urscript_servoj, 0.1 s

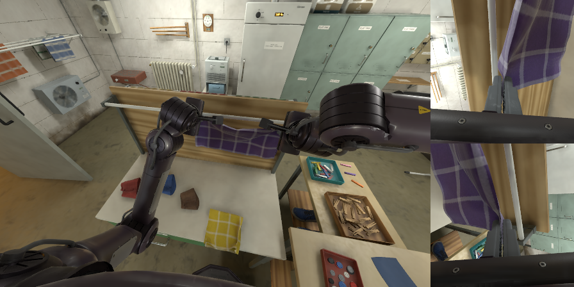R joints 127 46 -110 129 -72 -29 87, 542 -155 1337, 81 -1 -59, 58 -12 80, 2. L joints 25 6 -15 125 -11 -96 -70, 576 136 1337, 81 -1 -59, -58 13 -80, 2. Torso joints 938. Base. Head 9 45. Camera 137 11 1652, 70 11 -71, 15 -99 0
servoj([2.2201, 0.8004, -1.9228, 2.2445, -1.2552, -0.5094, 1.5230]) # right
rq_move(250) # right
servoj([0.4439, 0.1087, -0.2623, 2.1788, -0.1907, -1.6678, -1.2245]) # left
rq_move(250) # left
set_torso([0.938])
set_base([0.000, 0.000, 0.0000])
set_head([0.1489, 0.7792])

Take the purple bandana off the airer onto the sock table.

servoj([2.1718, 0.7735, -1.9359, 2.2732, -1.2605, -0.5346, 1.6280]) # right
rq_move(255) # right
servoj([0.3818, 0.1244, -0.2500, 2.1739, -0.2114, -1.6333, -1.2587]) # left
rq_move(254) # left
set_torso([0.937])
